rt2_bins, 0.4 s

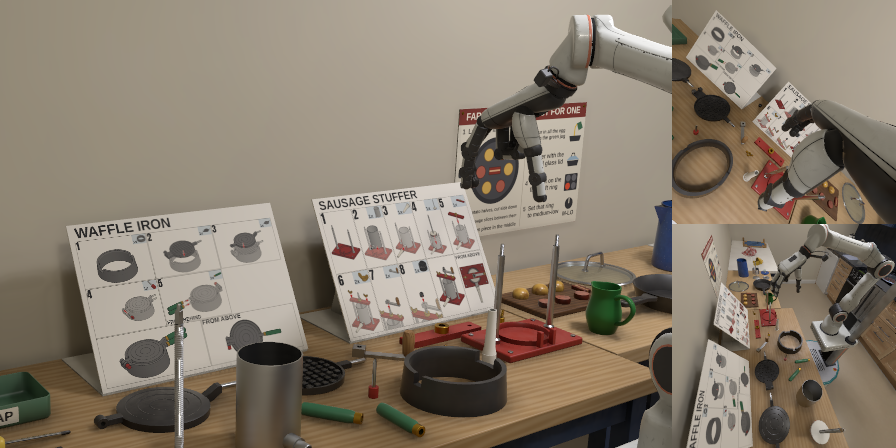R 492 -16 359, 0 -1 -100, 99 17 -1, 125, tips 21 -8 177, 33 139 178, 9 139 178, -14 57 94, -30 55 84. Base. Camera -680 1251 691, 77 -59 -24, -60 -80 4

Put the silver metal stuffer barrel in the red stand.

0 124 198 112 128 128 152 20 128 129 127 128 128 128 128 128 128 128 128 128 128 128 128 128 128 128
